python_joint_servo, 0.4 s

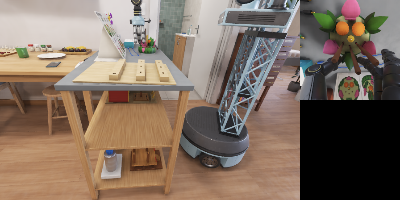R joints 8 50 16 94 -19 43 -98, 755 39 942, -8 -1 -100, -42 91 3, 43, tips 0 -35 175, 30 99 175, 0 31 178, -30 108 170. Torso joints 625. Base. Camera 262 1193 1072, 27 -83 -48, -94 -33 5
arm.servo_j([0.142, 0.877, 0.284, 1.638, -0.325, 0.754, -1.705])
arm.gripper.move(0.043)
arm.move_thumb(0.000, -0.035, 0.175)
arm.move_index(0.030, 0.099, 0.175)
arm.move_middle(0.000, 0.031, 0.178)
arm.move_ring(-0.030, 0.108, 0.170)
torso.move(0.625)
base.move(0.000, 0.000, 0.000)

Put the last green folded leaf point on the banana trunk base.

arm.gripper.move(0.046)
arm.move_thumb(0.000, -0.037, 0.175)
arm.move_middle(0.000, 0.033, 0.177)
